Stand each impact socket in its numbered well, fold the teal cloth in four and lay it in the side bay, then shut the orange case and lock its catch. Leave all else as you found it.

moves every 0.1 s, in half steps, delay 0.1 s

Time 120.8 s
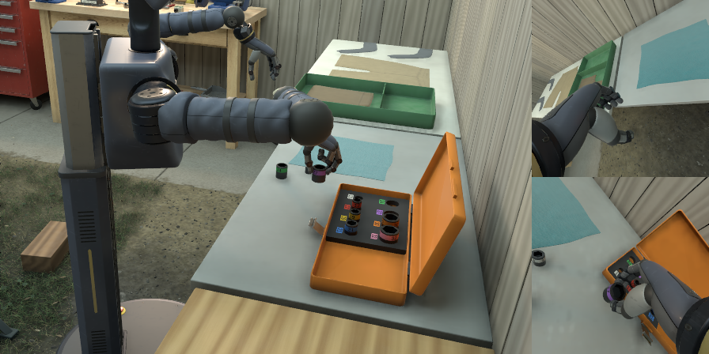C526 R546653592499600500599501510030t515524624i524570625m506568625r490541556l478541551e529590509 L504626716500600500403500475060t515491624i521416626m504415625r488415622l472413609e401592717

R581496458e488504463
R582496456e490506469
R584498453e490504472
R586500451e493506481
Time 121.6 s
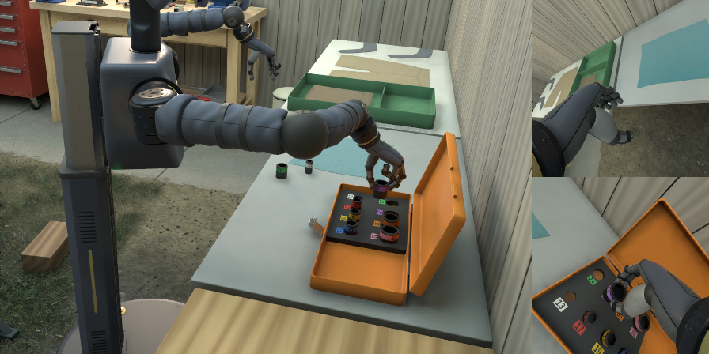C526 R587653571500600500599500510030t515524624i524570625m506568625r489543556l478542551e525591497 L503626717500600500403500474060t515491624i521416626m504415625r488415622l472413609e400591717

R536526478
R518534491
R505536496
R498522499
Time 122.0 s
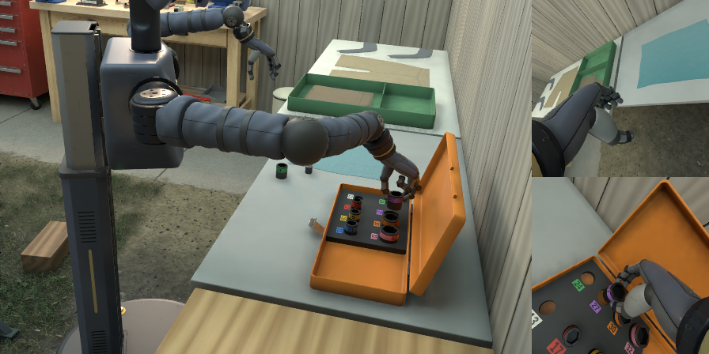C526 R594659568500600500599500510030t515524624i524570625m506568625r489543556l478542551e525595497 L504626717500600500403500474060t515491624i521416626m504415625r488415622l472413609e400591717

hold
hold
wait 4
R498498496
hold
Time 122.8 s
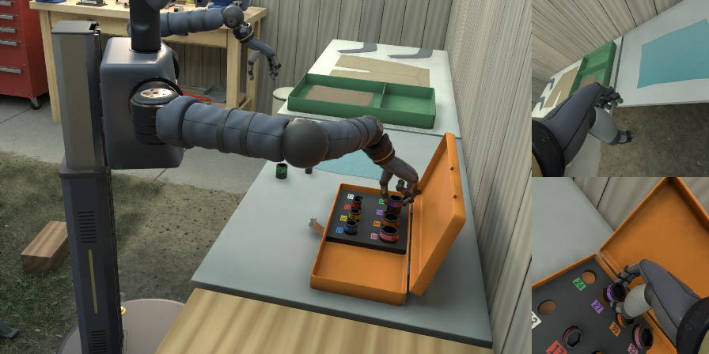C526 R594661568500600500599500510030t515524624i524570625m506568625r489543556l478542551e525597498 L503626717500600500403500474060t515491624i521416626m504415625r488415622l472413609e400591717

hold
hold
R496504499502500501500
R492510502504500501500
R493514500i498488497
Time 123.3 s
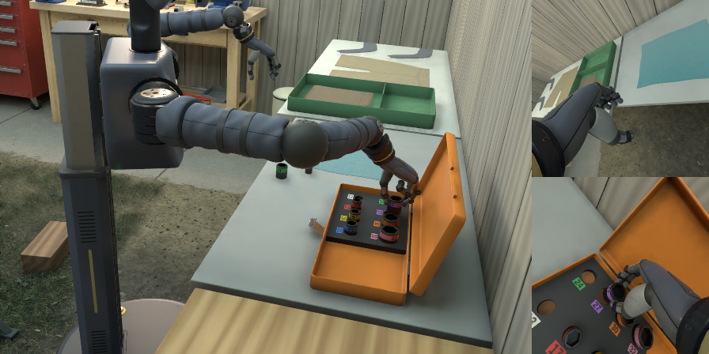C526 R594661567500600501599500510030t515524624i524570625m506568625r489543556l478542551e525597497 L503626717500600500403500474060t515491624i521416626m504415625r488415622l472413609e400591717

R495518497
R497518498
R498516499
R498510499
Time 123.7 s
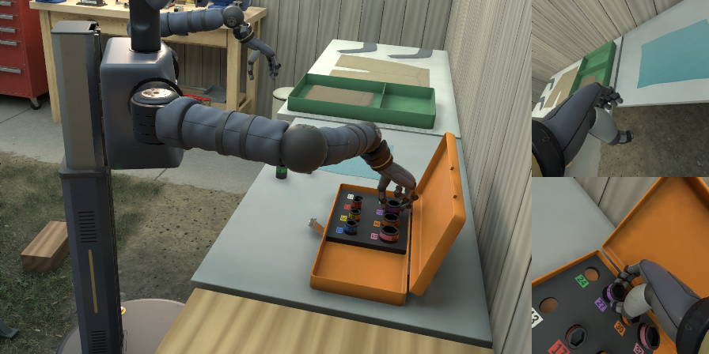C526 R593665568500600502599500510030t515524624i524570625m506568625r489543556l478542551e525599497 L503626717500600500403500474060t515491624i521416626m504415625r488415622l472413609e400591717

Re504494508
hold
hold
Rt502514497i498491498m500495499
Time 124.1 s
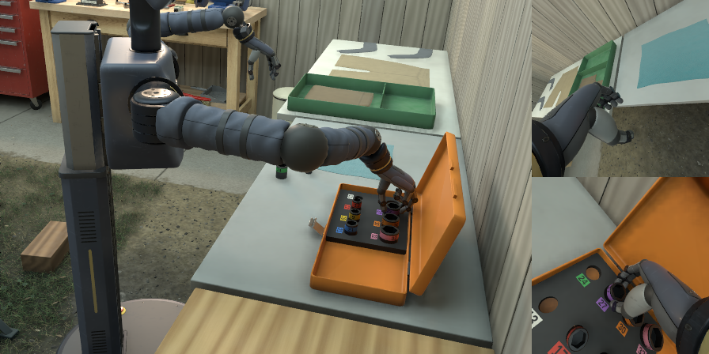C526 R593667568500600502599500510030t515524624i524570625m506568625r489543556l478542551e525599497 L503626717500600500403500474060t515491624i521416626m504415625r488415622l472413609e400591717

Rt501505499i499497499m500498499
R497498498t500499500i500501500m500501500
Rt500498500i500502500m500502500
Rt500497500i500503500m500503500
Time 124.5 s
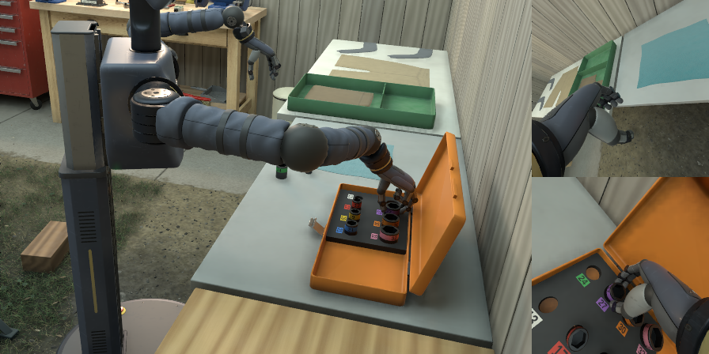C526 R593667568500600502599500510032t515523624i524571625m506569625r489543556l478542551e525599497 L503626717500600500403500474060t515491624i521416626m504415625r488415622l472413609e400591717

Rt500497500i500503500m500503500
hold
Ri500501500m500503500r500498504l501498502
R498498499r500499504l501497503
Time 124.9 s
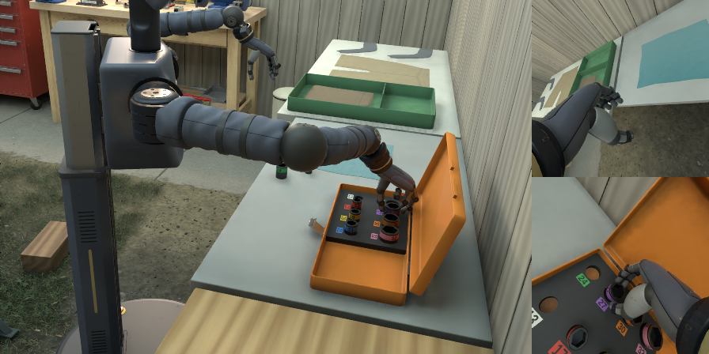C526 R593666568500600502599500510039t515520624i524575625m506572625r489543556l478542551e525599497 L503626717500600500403500474060t515491624i521416626m504415625r488415622l472413609e400591717

R498480499r500498507l501498505
R494458501t500503500i500496500m500498500r500499508l500499507
R482448517t500505500i499498500m500498500r500499506l500500505
R467452538t500503500i500497500m500498500
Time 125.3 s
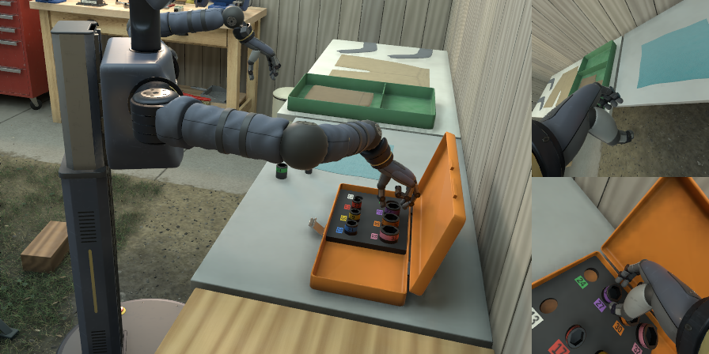C526 R593663568500600502600500510040t515519624i524575625m506574625r490541561l479539555e525597497 L503626717500600500403500474060t515491624i521416626m504415625r488415622l472413609e400591717

R453472560t500505500i500497500m500498500
R444494573t501511498i500494499m500495499r500500497l501501498e516492544
R440502578t500499500i499500500m500499500r501500500l501500500e518494556
R440502578i500502500r500500501e518500560
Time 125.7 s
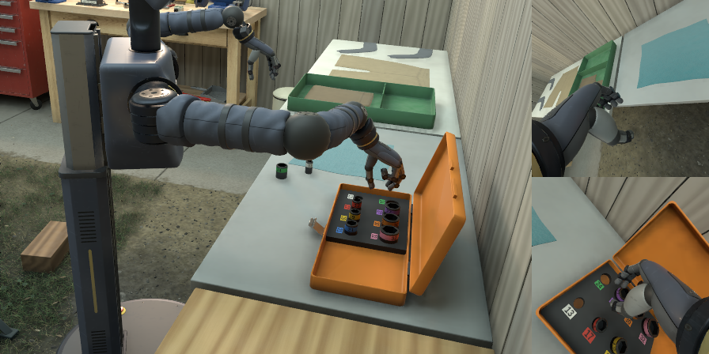C526 R585655578500600502599500510031t515525624i524571625m506571625r490540566l478539559e527593502 L503626717500600500403500474060t515491624i521416626m504415625r488415622l472413609e400591717

R439502577m500502501e515498561
R439502577l500500501
R439502577
R439502577497500501500
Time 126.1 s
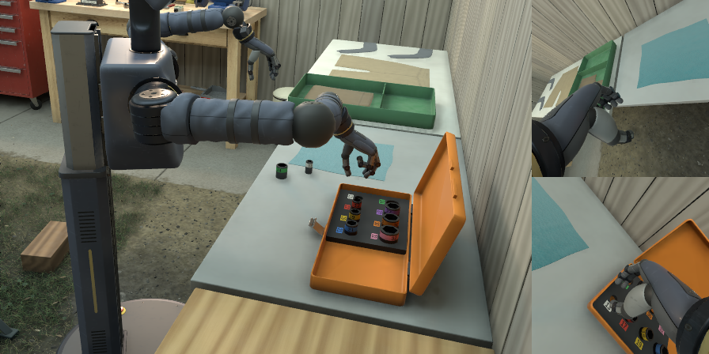C526 R571656598500600502599500510033t515523624i524571625m506571625r490540566l479539559e530593515 L503626717500600500403500474060t515491624i521416626m504415625r488415622l472413609e400592717

R440502578
R440502578e501504580
R439502577e497502580
R440502575e493504579
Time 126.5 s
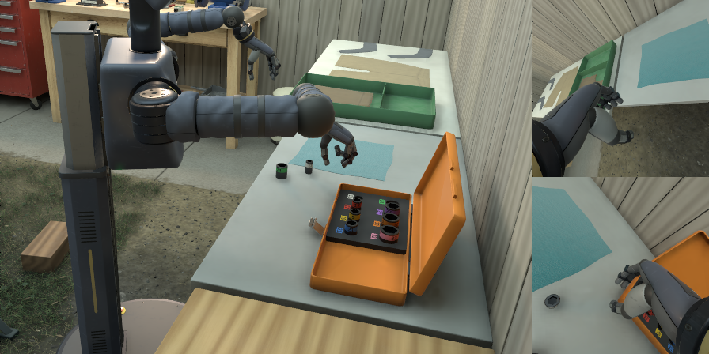C526 R558656615500600501600500510034t515523624i524571625m506571625r490540566l479539560e531593532 L503626717500600500403500475060t515491624i521416626m504415625r488415622l472413609e400591717

R442504572e488504579
R449504565
R467514543
R482526519
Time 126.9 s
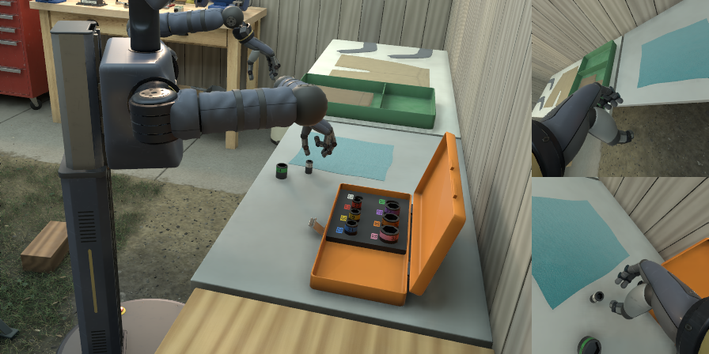C526 R546657630500600500599500510034t515523624i524571625m506571625r490540566l479539560e529594549 L503626717500600500403500474060t515491624i521416626m504415625r488415622l472413609e400592717

R496520502
hold
R503502492
hold
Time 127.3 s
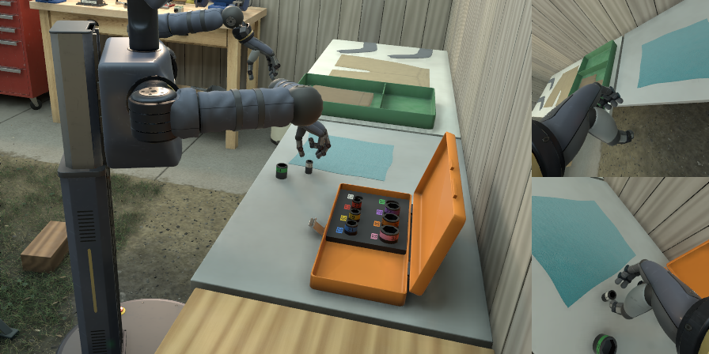C526 R543660635500600500599500510034t515523624i524571625m506571625r490540566l479539560e528597551 L503626717500600499403500474060t515491624i521416626m504415625r488415622l472413609e401592718

hold
hold
hold
R499514497
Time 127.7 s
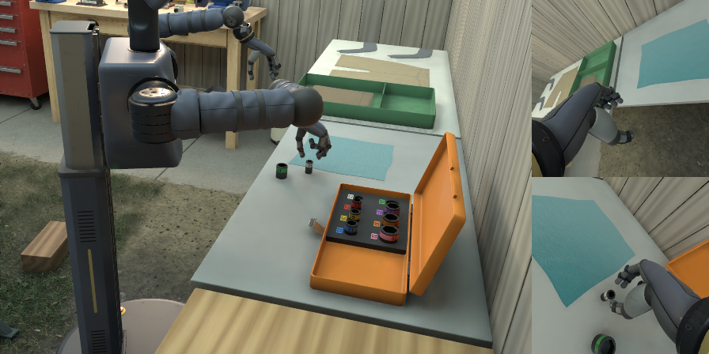C526 R543661635500600501600500510034t515523624i524571625m506571625r490540566l479539560e528597552 L503626717500600500403500475060t515491624i521416626m504415625r488415622l472413609e401592717

R502530494
R503536492e498528506
R502530494e497538505 Le497494498
R499518497e497532505
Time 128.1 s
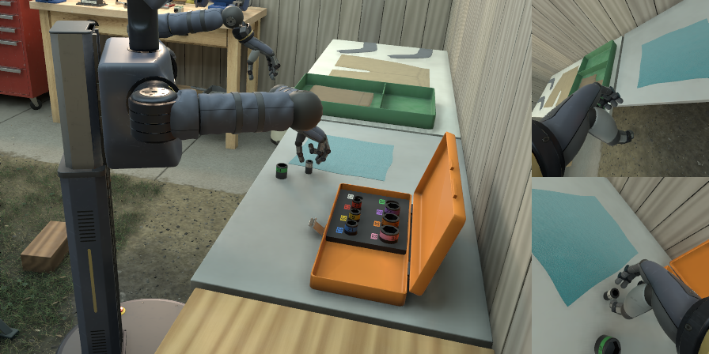C526 R543666634500600501600500510034t515523624i524571625m506571625r490540566l479539560e528600551 L503626717500600500403500474060t515491624i521416626m504415625r488415622l472413609e401592718

hold
hold
Rt500504500i500496500m500496500
Rt500505500m500495500
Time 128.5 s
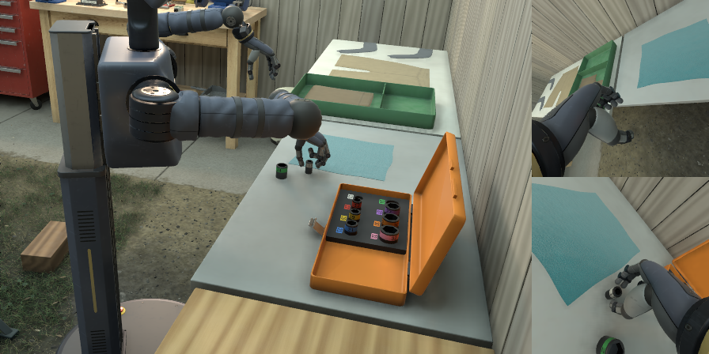C526 R543668634500600501600500510034t515523624i524571625m506571625r490540566l479539560e528604551 L503626717500600500403500474060t515491624i521416626m504415625r488415622l472413609e401591717

Rt500505500i500496500m500495500
R499500497t500504500i500496500m500495500
Rt500504500i500496500m500495500
Rt500504500i500496500m500495500
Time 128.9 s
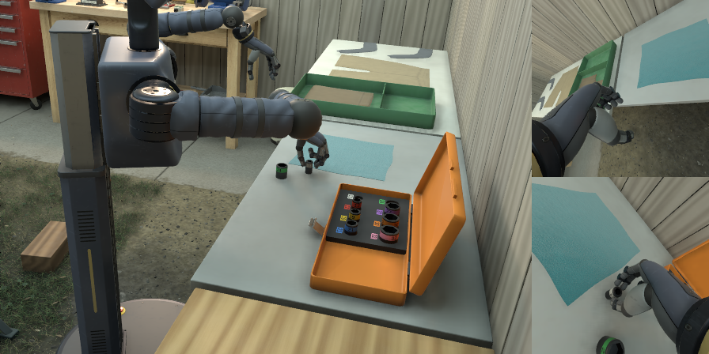C526 R543668634500600501599500510023t515528624i524567625m506565625r490540566l479539560e528604551 L503626717500600500403500474060t515491624i521416626m504415625r488415622l472413609e401591717

Rt500504500i500495500m500495500
Rt500499500i500495500m500495500
Rt500501500i500499500m500499500
Rt501507498i499499499m500499499r500500499l500500499
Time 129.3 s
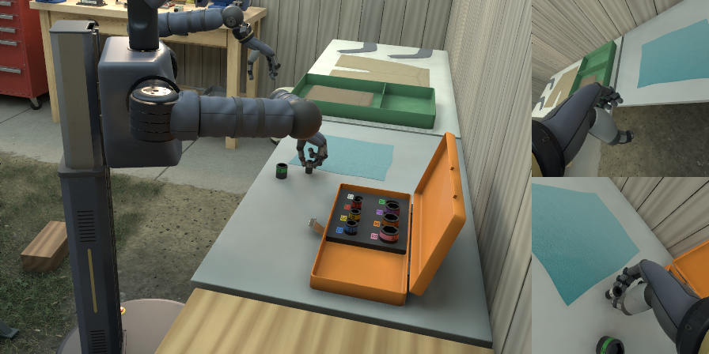C526 R543668634500600501599500510016t515530625i524563626m506559625r490540566l479539560e528604551 L503626717500600500403500474060t515491624i521416626m504415625r488415622l472413609e401591717

Rt501513497i499498499m500498498r500500497l501500497
Rt501513496i499495498m500496498
R499496497t501508498m500497499r500500497
R499476497t501506498r500500497l501500497
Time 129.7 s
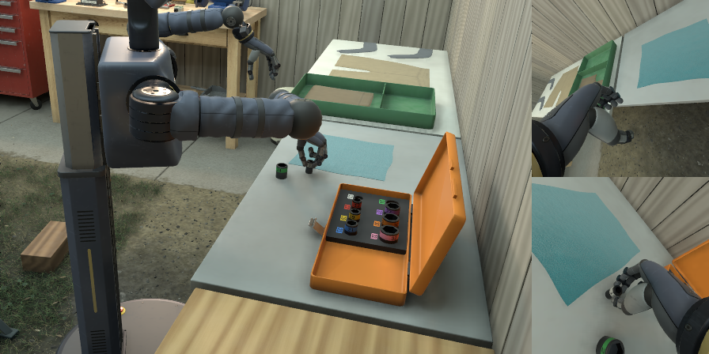C526 R543668634500600501599500510013t515533624i524564626m506558624r490540564l479539557e528604551 L503626717500600500403500474060t515491624i521416626m504415625r488415622l472413609e401591717

R502452497t501505499
R510434485m500499500r500500497
R521428466t501507498r500501497l500500498e506456473
R538452439t501509497i499493498m500499499e510464449
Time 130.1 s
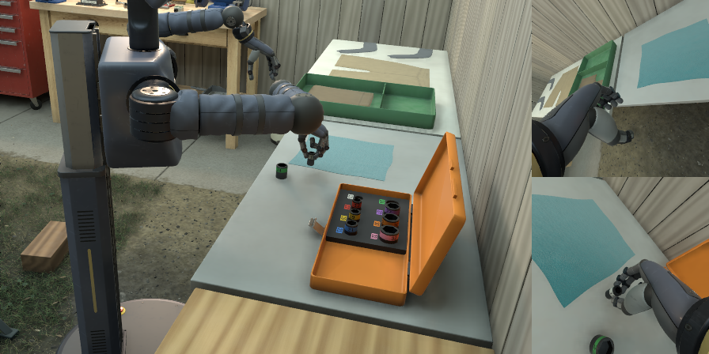C526 R544659633500600501600500510013t515532624i524564625m506557624r490540561l479539555e529600549 L503626717500600499403500474060t515491624i521416626m504415625r488415622l472413609e401591717

R555482419500500500500t501510497m500498499r500501497l500501498
R560498410
R560502410i498492498r500501498
R559500412l500501499e499496427
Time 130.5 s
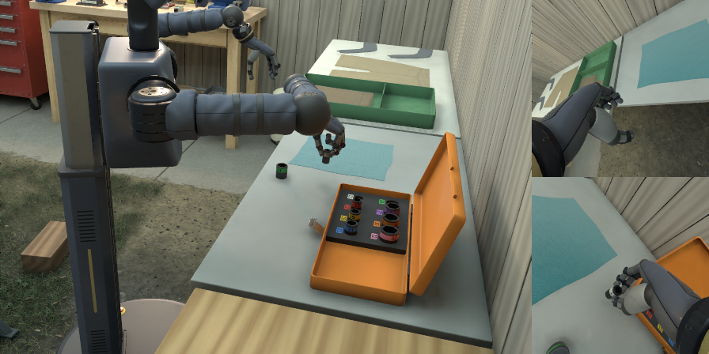C526 R555652617500600501600500510013t515533624i524564625m506557624r490541558l479540552e531596532 L503626717500600500403500474060t515491624i521416626m504415625r488415622l472413609e401591717

R558500414r500501499e495494429
R556498417e491496434
R550500422
R537510438r499501499l500501499
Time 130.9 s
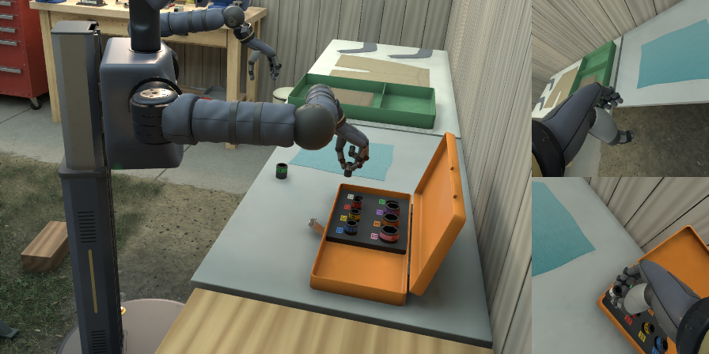C526 R567653600500600501600500510013t515533624i524564625m506557624r490542557l478541551e530595515 L504626716500600500403500475060t515491624i521416626m504415625r488415622l472413609e400592717

R525524456
R514536476
R505540489
R499526497
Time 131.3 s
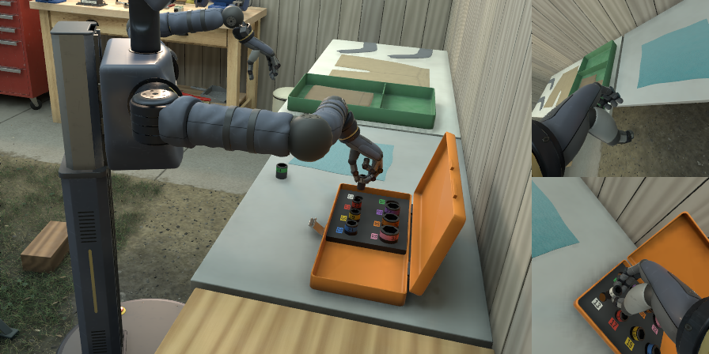C526 R575657588500600501599500510012t515533624i524564625m506557624r490543556l478542551e529598507 L503626717500600500403500474060t515491624i521416626m504415625r488415622l472413609e400592717

hold
hold
hold
hold
